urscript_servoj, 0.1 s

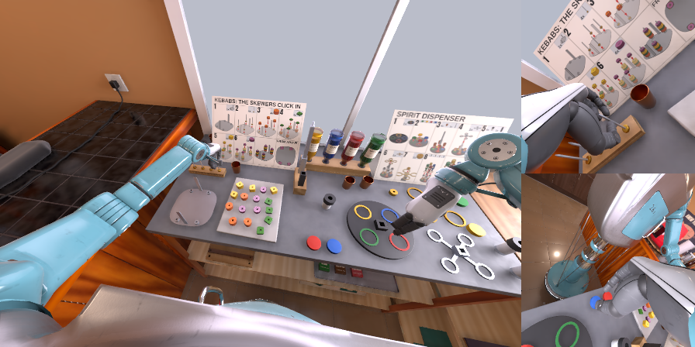R joints 42 59 -35 100 106 -105 -90, 347 -313 202, 0 0 -100, -59 81 0, 10, tips 15 29 124, 16 65 125, 6 44 74. L joints 43 29 -39 69 25 -52 25, 622 284 70, 9 4 -100, -100 1 -9, 6, tips 18 -32 106, 18 -62 108, 6 -44 74. Torso joints 427. Base. Head 9 49. Camera 111 12 621, 65 10 -75, 15 -99 0
servoj([0.7373, 1.0266, -0.6122, 1.7515, 1.8453, -1.8318, -1.5674]) # right
rq_move(228) # right
set_thumb([0.015, 0.029, 0.124]) # right
set_index([0.016, 0.065, 0.125]) # right
set_middle([0.006, 0.044, 0.074]) # right
servoj([0.7549, 0.5036, -0.6846, 1.2037, 0.4416, -0.9096, 0.4410]) # left
rq_move(239) # left
set_thumb([0.018, -0.032, 0.106]) # left
set_index([0.018, -0.062, 0.108]) # left
set_middle([0.006, -0.044, 0.074]) # left
set_torso([0.427])
set_base([0.000, 0.000, 0.0000])
set_head([0.1489, 0.8492])

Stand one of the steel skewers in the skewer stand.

rq_move(227) # right
set_thumb([0.014, 0.029, 0.125]) # right
set_index([0.015, 0.065, 0.126]) # right
rq_move(255) # left
set_thumb([0.018, -0.037, 0.106]) # left
set_index([0.018, -0.057, 0.108]) # left
set_head([0.1505, 0.8498])
